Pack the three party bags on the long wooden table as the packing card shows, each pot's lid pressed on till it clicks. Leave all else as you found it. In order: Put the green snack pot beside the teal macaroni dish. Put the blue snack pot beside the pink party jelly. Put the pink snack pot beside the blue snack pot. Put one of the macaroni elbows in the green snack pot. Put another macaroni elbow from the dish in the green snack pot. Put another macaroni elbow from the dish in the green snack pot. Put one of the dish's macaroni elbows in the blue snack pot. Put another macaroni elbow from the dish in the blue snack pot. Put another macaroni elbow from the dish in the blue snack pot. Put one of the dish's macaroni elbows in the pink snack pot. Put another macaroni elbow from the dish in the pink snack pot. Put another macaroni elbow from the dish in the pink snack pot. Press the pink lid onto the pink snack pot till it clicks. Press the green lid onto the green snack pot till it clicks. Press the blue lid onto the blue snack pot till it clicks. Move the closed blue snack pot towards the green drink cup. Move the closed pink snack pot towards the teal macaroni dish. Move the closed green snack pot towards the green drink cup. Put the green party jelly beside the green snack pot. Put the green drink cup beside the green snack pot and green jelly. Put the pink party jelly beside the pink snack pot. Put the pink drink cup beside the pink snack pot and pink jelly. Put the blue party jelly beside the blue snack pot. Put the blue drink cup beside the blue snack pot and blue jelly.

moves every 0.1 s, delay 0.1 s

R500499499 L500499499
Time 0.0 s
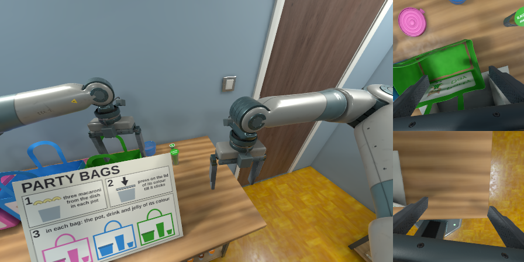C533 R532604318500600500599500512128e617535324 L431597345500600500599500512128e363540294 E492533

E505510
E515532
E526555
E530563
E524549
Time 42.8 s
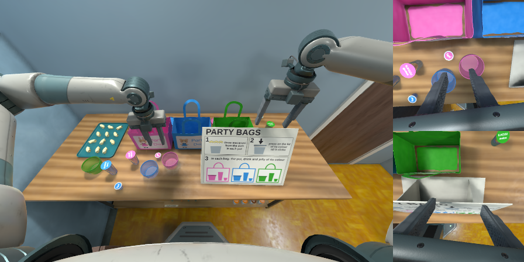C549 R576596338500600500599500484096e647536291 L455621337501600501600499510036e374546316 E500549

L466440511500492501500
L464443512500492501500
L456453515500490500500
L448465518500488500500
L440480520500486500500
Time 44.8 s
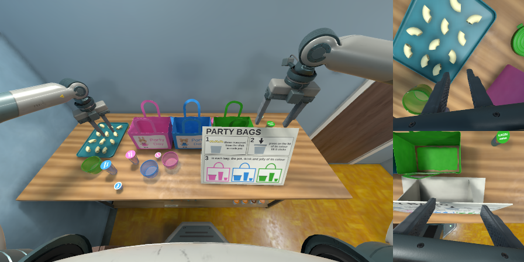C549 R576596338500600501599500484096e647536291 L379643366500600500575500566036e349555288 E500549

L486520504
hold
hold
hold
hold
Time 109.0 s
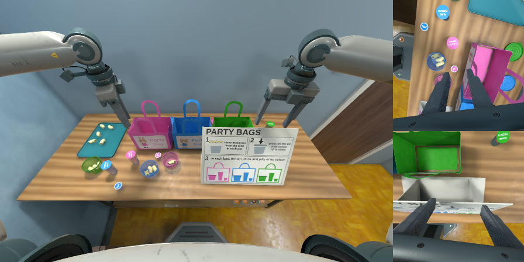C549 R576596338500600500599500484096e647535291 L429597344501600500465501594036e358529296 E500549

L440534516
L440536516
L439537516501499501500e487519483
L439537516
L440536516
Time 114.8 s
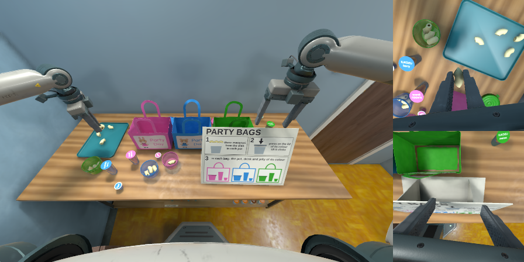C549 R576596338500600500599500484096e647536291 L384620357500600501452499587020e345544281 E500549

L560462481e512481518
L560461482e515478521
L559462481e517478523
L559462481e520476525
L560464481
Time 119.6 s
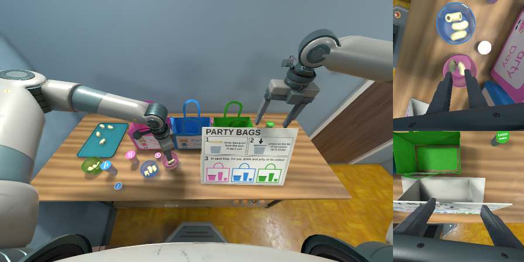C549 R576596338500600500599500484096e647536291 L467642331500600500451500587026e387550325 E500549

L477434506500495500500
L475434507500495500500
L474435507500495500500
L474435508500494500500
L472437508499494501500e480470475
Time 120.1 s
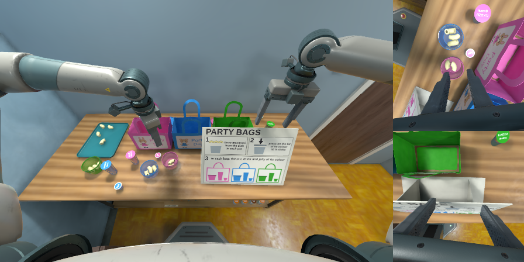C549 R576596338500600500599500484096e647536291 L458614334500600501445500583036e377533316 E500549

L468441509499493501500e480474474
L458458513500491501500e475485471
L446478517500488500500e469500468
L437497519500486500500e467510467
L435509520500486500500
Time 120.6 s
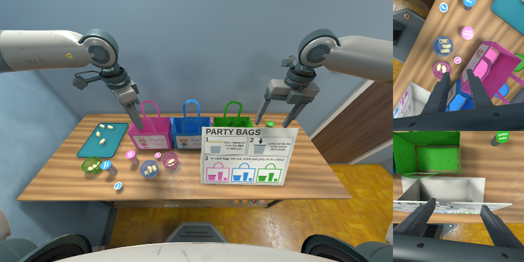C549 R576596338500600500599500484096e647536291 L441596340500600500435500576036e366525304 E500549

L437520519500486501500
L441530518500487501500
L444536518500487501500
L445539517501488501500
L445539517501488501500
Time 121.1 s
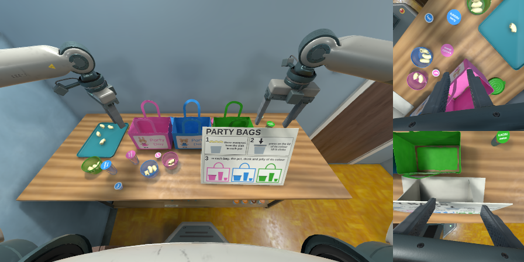C549 R576596338500600501599500484096e647536291 L414608350500600500420501560036e352536291 E500549

L445539516501488501500e489519487
L446539517501488500500e491517489
L446540517501488500500e493515491
L446540517501488500500
L445540517501488501500
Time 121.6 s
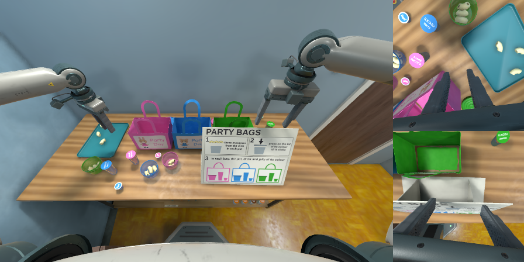C549 R576596338500600501599500484096e647536291 L393623357501600500411501546036e348542286 E500549

L445539517501488501500
L446539517501488501500
L447538517501488501500
L449537517501489501500
L456531514501490501500
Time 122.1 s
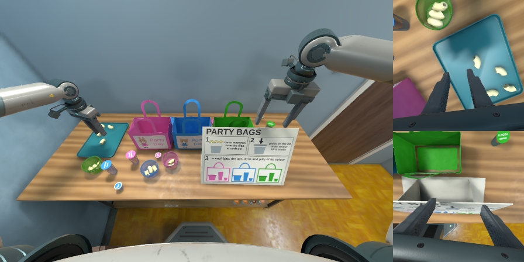C549 R576596338500600501599500484096e647535291 L370640365501600500405501530036e348549285 E500549

L466524511501492501500
L480514507
hold
hold
hold
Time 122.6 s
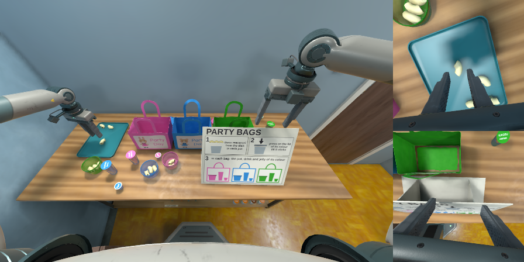C549 R576596338500600500599500484096e648535291 L359648369500600500402500522036e349554288 E500549

hold
hold
hold
L502498499
hold
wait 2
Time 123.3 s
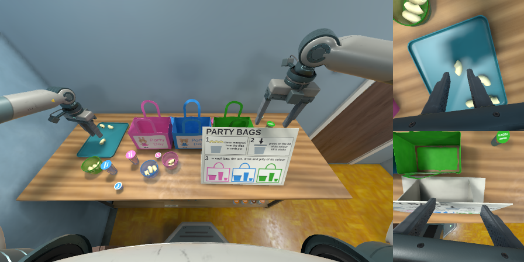C549 R576596338500600500599500484096e647535291 L359648369500600500402500522036e349554288 E500549

hold
L500511498500499500500
L500523497500497500500e505507509
L500532497
L500531498500497500500
L500528498
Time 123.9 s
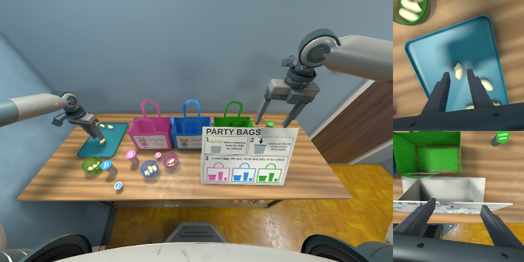C549 R576596338500600501599500484096e647536291 L359654368500600500402500520036e350555289 E500549

L500523498
L500514499
hold
hold
L501499499500500500481
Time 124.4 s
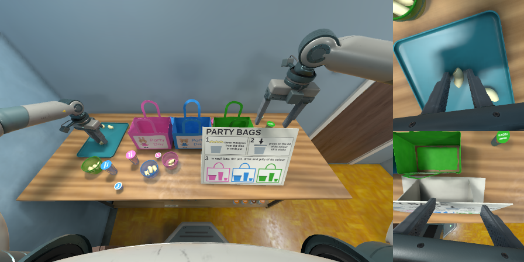C549 R576596338500600500599500484096e647536291 L359663368500600500402500518036e351559291 E500549

hold
hold
hold
L500497499
L500486499501500500496
L502473498
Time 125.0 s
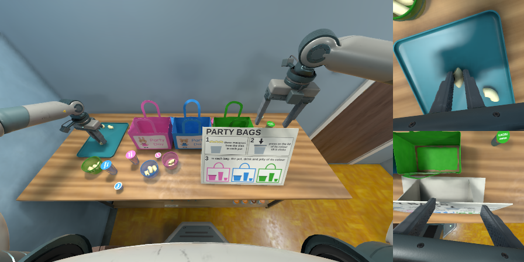C549 R576596338500600500599500484096e647536291 L359663368500600500402500518020e351559291 E500549

L510457496500503500500
L521446492500506500500
L535444489499509500500
L544447485499512500500e496478492
L551450484499513499500e499479497
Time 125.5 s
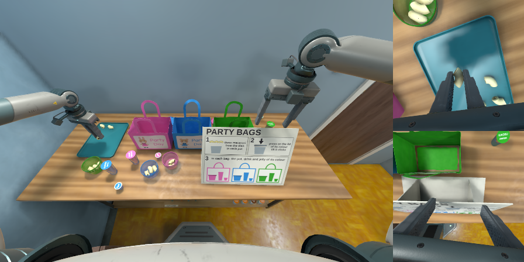C549 R576596338500600500599500484096e648536291 L365647367500600501403500524020e348553286 E500549

L553452483499514499500e501479500
L553452482499514499500
L553452482499515500500
L554452482499515500500
L554452483499515500500
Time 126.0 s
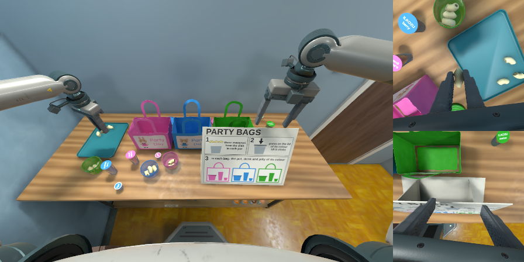C549 R576596338500600500599500484096e647536291 L386627360500600501409500542020e347544284 E500549

L554452483499514499500
L554453483499515499500
L554453482499515499500e515476518
L555453482499515500500e518472520
L556457482499515500500
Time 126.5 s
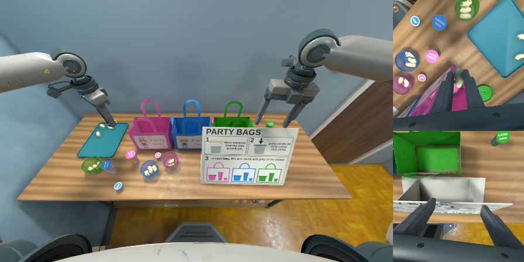C549 R576596338500600500599500484096e647536291 L408607353500600501421500561020e351536289 E500549

L559463481499516500500
L563476480499517500500
L566487479500518499500e532483533
L568496478500518499500e535485535
L567503478500518499500e538488536
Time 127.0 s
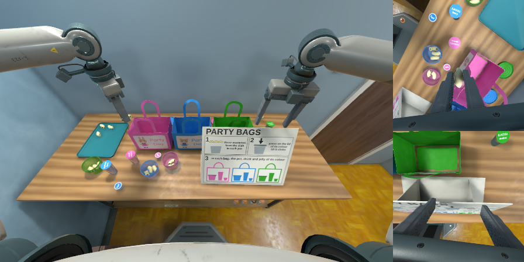C549 R576596338500600500599500484096e647535291 L433594345499600500437500578020e361526299 E500549

L558520480500516499500
L548539484499513499500
L537554487499510499500
L530562489500509499500
L527565490500508499500e522533526
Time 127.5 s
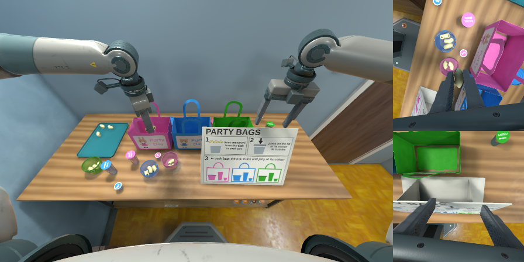C549 R576596338500600500599500484096e647536291 L456604338499600499455500589020e375527314 E500549

L526565490501507499500
L522566491501506499500
L517565493501505499500
L509557496
L503545497e509530507
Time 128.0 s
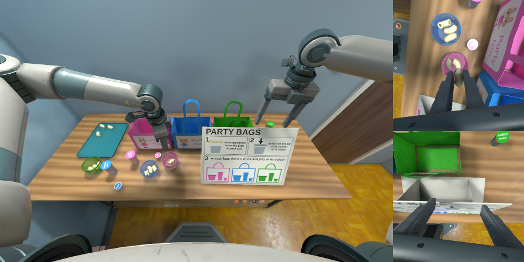C549 R576596338500600501599500484096e647535291 L466632334500600500465500594020e385542324 E500549

L500527498e504517503
Le501507501
L500503499
hold
hold
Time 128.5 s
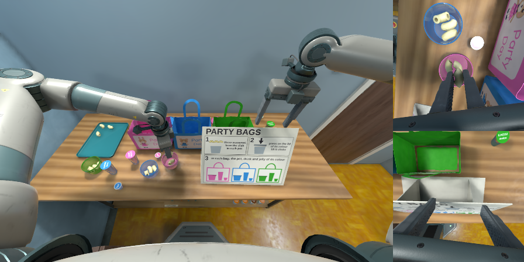C549 R576596338500600501599500484096e647535291 L467644334500600500466500594020e387549325 E500549

hold
hold
L498499499
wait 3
L499500499
hold
hold
L499506499
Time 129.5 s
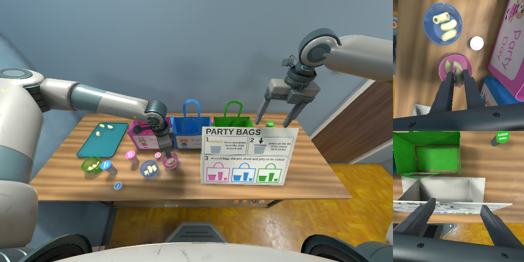C549 R576596338500600500599500484096e647535291 L467644334500600500466500594020e386550325 E500549

L499513499
L500521499
L500525500
L500524499
L500519499500500500510
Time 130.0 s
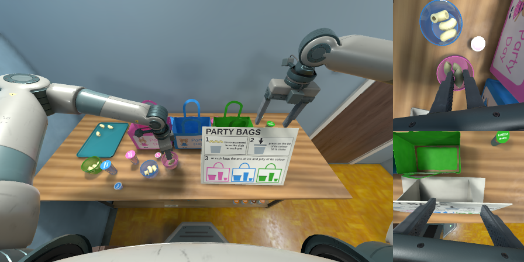C549 R576596338500600500599500484096e647535291 L467650334500600500466500594020e387554325 E500549

L500511499500500500506
L499505499
hold
L499500499
hold
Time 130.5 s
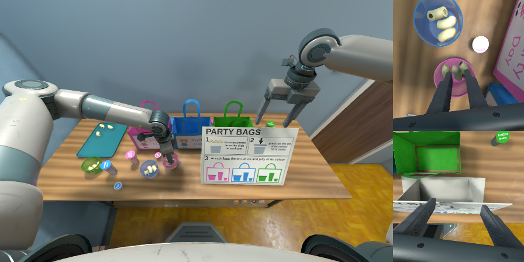C549 R576596338500600500599500484096e647535291 L467655334500600499466501594026e388557326 E500549

hold
R498491502 L500488499
R495485507500501500500 L500474499e499482500
R486488523500504500500 L500455499e496469498
R478496540500506500510 L499443499e495462496
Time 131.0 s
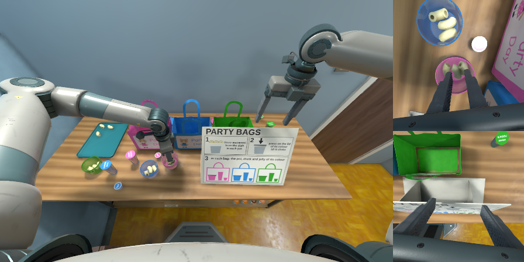C549 R575593340500600500599500484096e646535292 L467651334500600500466500594026e387556325 E500549

R471502553500508500500 L495436500500503500500e493458493
R468503559500509500500 L489436501500507501500
R467502560501509500500 L483445501500514500500
R467501560501509500500 L477457499500519500500
R467501560501509500500 L473466500500522500500
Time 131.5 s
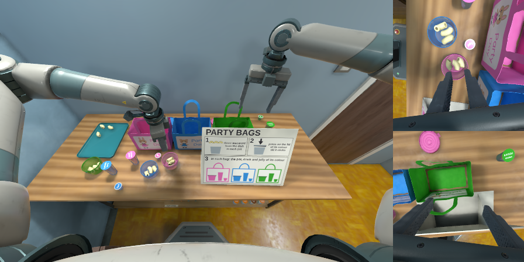C549 R564595362500600499596500472106e632533307 L464627334500600500475500597026e383540322 E500549

R467501561501509500500 L472469501500523500500
R467501561501509500500e441499536 L472470501500524501500
R468502561502509500500 L472471501500524501500
R468501561502509500500 L472471501500524500500
R469504559502509500500 L472473501499523500500e479491478
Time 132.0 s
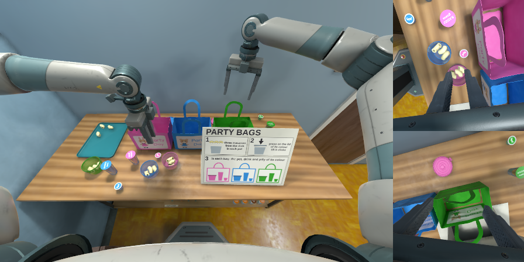C549 R551595388499600499592500460106e610533323 L452613335500600501509499600026e372533312 E500549

R474519550501508500500 L472478501500523500500
R479537539502506499500 L473483501500523500500
R487554527502505499500 L473487501500524501500
R492562518e475536510 L473489501500524501500
R496566513e481539507 L474490501500523501500
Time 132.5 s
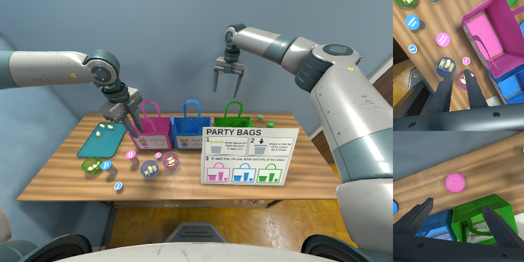C549 R542607406500600499587500451106e588540333 L441606336501600500542499591026e363531303 E500549

R497568509501501500500e482540506 L473491501500523500500
R497568506e483541503 L473492501500523500500
R498566503501501500500e485539502 L472492501500524500500e486505482
R500555501e488533501 L473492501500524501500e488502484
R501542499 L474490502500524501500
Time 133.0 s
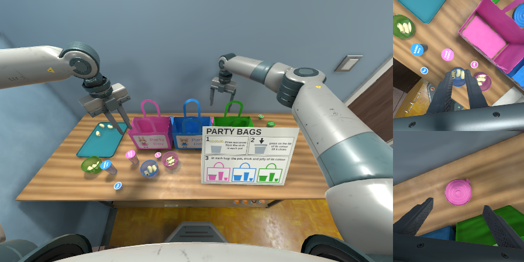C549 R540635410500600499587500450106e581555335 L429602337501600500570499571026e356533294 E500549

R502525498 L474492501500523501500
R502512498 L474491501500523500500
L473492501500523500500
L473492501500524500500
L473492501500523500500
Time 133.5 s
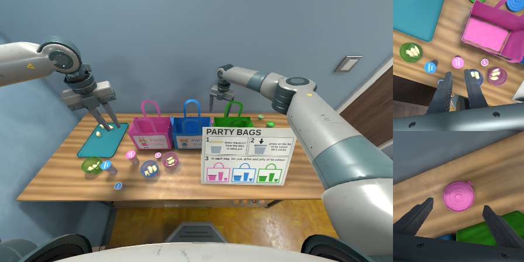C549 R540645410500600500586500450106e580562335 L417599339501600500590499543026e350535286 E500549

L474492501500523501500
L478492501501519501500
L484494500501515501500
L491496499500509500500
hold
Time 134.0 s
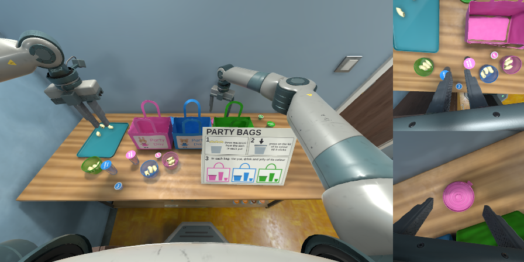C549 R540645410500600500586500450106e580562335 L407596339501600500599499516026e347537280 E500549

hold
hold
L501499499
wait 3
R502499498 L502498499
R503499498 L503498499
hold
hold
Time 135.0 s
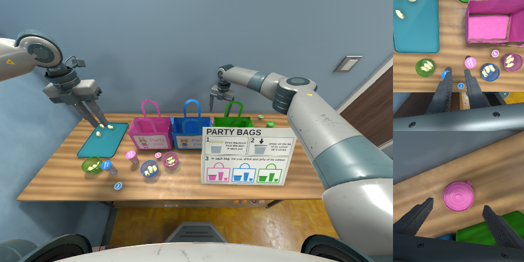C549 R541645410500600500586500450106e580562335 L407596340501600500599499514026e346537280 E500549

hold
hold
R500508498
R500518498
R499532498
R500539499
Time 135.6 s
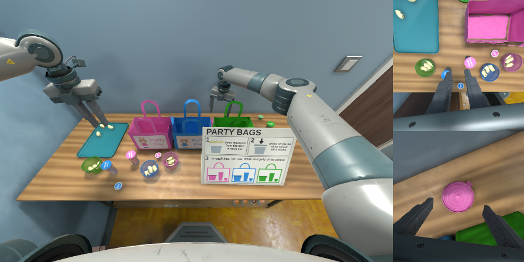C549 R541647410500600500586500450106e580563335 L407596340501600500599499514026e346537280 E500549

R500537498
R500530498
R500522498 L501499498
R501518498
R501511499
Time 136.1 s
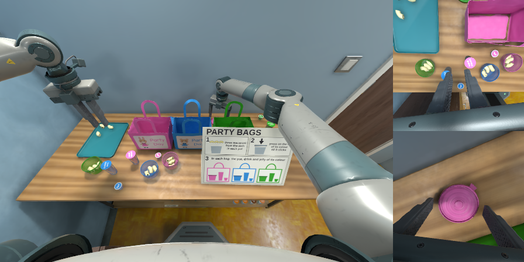C549 R540661410500600500586500450106e575572335 L407596340501600500599499514026e346537280 E500549

hold
hold
R501499498500500500477
hold
hold
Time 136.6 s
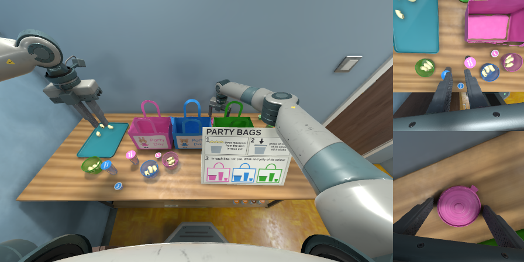C549 R540664410500600500586500450099e574574334 L407596339501600500599499514026e346537280 E500549

hold
R501497498
R501486498e500491501
R501472499500500500490e504482502
R501453499e510472502 Le501497503
R501440498500500501500e512466503
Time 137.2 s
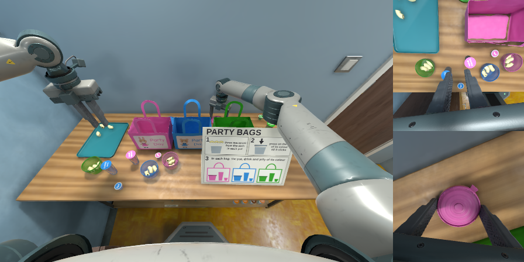C549 R540661410500600500586500450091e576571335 L407596339501600500599499514026e346537280 E500549

R501430498
R501428498
R501427497
R500427497
R499426495e498460500
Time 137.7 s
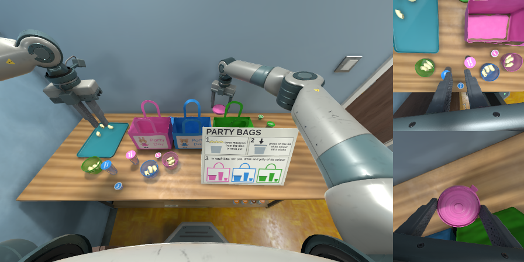C549 R540631410499600500586501450091e583553335 L407596339501600500599499514026e346536280 E500549

R499427493e497459499
R497427490e496459498
R495431485500501500500
R487446471
R479465455500502499500
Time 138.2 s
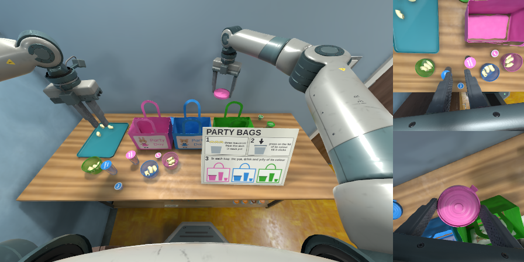C549 R538601407499600501586501449091e585536333 L407596339501600500599499514026e346537280 E500549

R473482442500503499500e521485492
R470490436500504500500e520488492
R469495434500503500500e514490494
R468496433500503500500e509491495
R468497433499503500500e503491497
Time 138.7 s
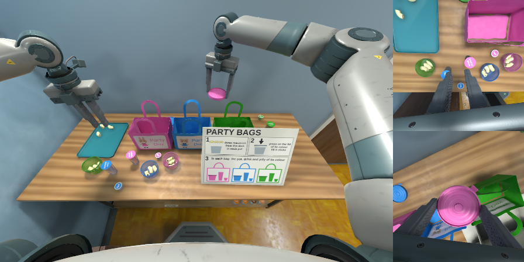C549 R527594386501600502584501446091e593531330 L407596340501600500599499514026e346537280 E500549

R468497433499504500500
R468497434
R468498434500503500500
R467499434500503500500
R467499433500504500500e479487502
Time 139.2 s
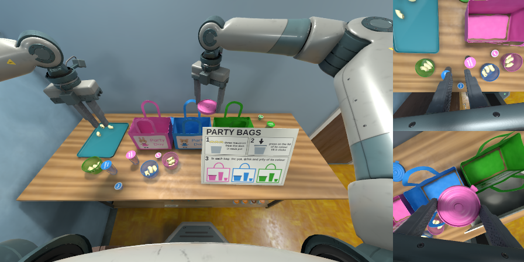C549 R512593357502600503581500442091e592525329 L407596340501600500599499514026e346537280 E500549

R467500433500504500500
R468503433
R470514437500503500500
R473526443
R478543453499503500500
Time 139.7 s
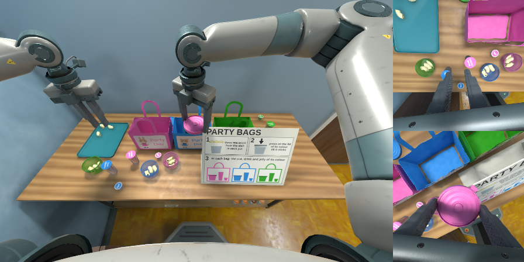C549 R500594333503600505579501438091e583520331 L407596340501600500599499514026e347536280 E500549

R482555462
R486563469
R489565474500501501500
R492567480e478542509
R495566485
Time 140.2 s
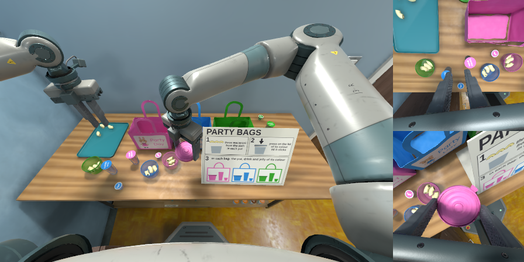C549 R491616317504600504577500436091e570532335 L407596340501600500599499514026e347536280 E500549

R497558491
R500545495
R500527498
R501512499
hold
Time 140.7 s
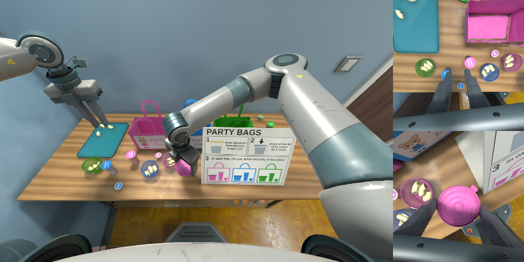C549 R490639314503600504576500436091e565547337 L407596340501600500599499514026e347536280 E500549

hold
hold
hold
R492501506501500499500
R481503514502500498500
R466506524504500497500
